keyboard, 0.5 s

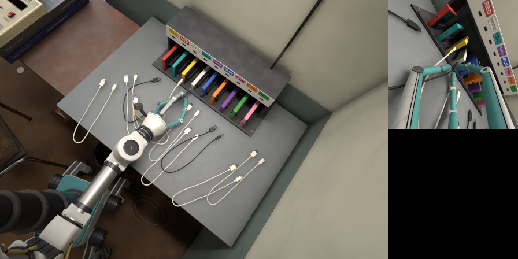R 26 812 389, 58 27 77, 77 -48 -42, 13, tips 0 -13 198, 11 6 198, -11 6 198. Base. Camera 841, 8 95 31, 100 -8 0

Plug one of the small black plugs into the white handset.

> x3 thumb 0 5 1 index -5 -2 1 middle 4 -3 1
